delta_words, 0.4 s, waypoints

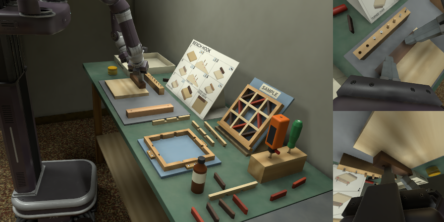R -101 563 1471, 11 84 53, -98 0 20, 0. L -136 563 1555, 47 84 -28, -52 1 -85, 0. Base. Camera 637, 3 45 89, 100 -6 0

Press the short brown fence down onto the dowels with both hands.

R left 2 down 16 near 1 tipnear 1 tipleft 1 open 1 L left 2 down 16 near 1 tipleft 1 open 1 B500500500
